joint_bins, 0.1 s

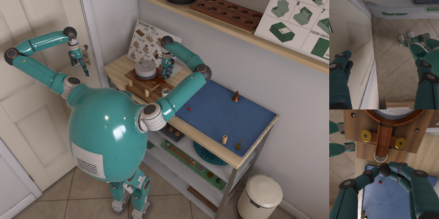R joints 106 51 -75 94 -75 93 -112, 466 -99 193, 0 0 -100, 100 -3 0, 17, tips 0 -18 145, 12 17 146, -12 17 146. L joints 80 121 -50 131 -57 94 -74, 251 378 239, 0 -1 -100, -35 -94 0, 126, tips 0 75 145, 12 -74 147, -12 -74 147. Torso joints 480. Base. Camera -657 -621 1198, 62 30 -73, 43 -90 0

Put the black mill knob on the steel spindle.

134 113 130 111 129 133 110 5 128 128 128 128 128 128 128 128 128 128 127 128 128 128 128 128 255 128 128 128 128 128 128 128 128 128 128 128 128 128
